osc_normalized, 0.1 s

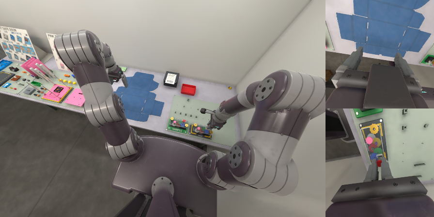R 315 -214 98, -1 1 -100, 100 -1 -1, 14. L 417 417 212, 0 0 -100, 0 -100 0, 94. Base. Camera 6 17 751, 48 12 -87, 24 -97 0

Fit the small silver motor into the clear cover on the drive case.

[0.000, 0.000, 0.000, 0.000, 0.000, 0.000, 1.00, 0.000, 0.000, 0.000, 0.000, 0.000, 0.000, -1.00, 0.000, 0.000, 0.000]
